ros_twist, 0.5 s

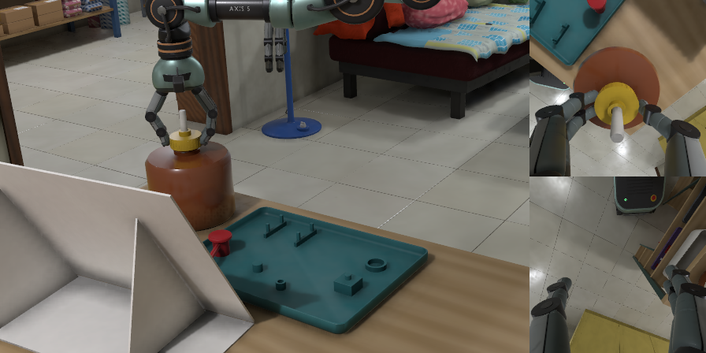R 487 -203 200, 0 0 -100, 0 100 0, 126, tips 0 -75 146, 12 74 147, -12 74 147. L 612 175 156, 0 1 -100, 98 21 0, 51, tips 0 34 145, 12 -34 146, -12 -34 146. Base. Camera 237 1530 645, 16 -91 -38, -99 -14 -7

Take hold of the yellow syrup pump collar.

right_twist: {linear: {x: 0.000, y: 0.000, z: 0.000}, angular: {x: 0.00, y: 0.00, z: 0.00}}
right_gripper: {position: 0.126}
right_thumb: {thumb_x: 0.000, thumb_y: 0.000, thumb_z: 0.000}
right_index: {index_x: 0.000, index_y: 0.000, index_z: 0.000}
right_middle: {middle_x: 0.000, middle_y: 0.000, middle_z: 0.000}
left_twist: {linear: {x: -0.001, y: 0.000, z: 0.001}, angular: {x: 0.00, y: 0.00, z: -0.05}}
left_gripper: {position: 0.060}
left_thumb: {thumb_x: 0.000, thumb_y: 0.027, thumb_z: 0.003}
left_index: {index_x: 0.000, index_y: -0.021, index_z: 0.002}
left_middle: {middle_x: 0.000, middle_y: -0.022, middle_z: 0.002}
cmd_vel: {linear: {x: 0.000, y: 0.000}, angular: {z: 0.000}}
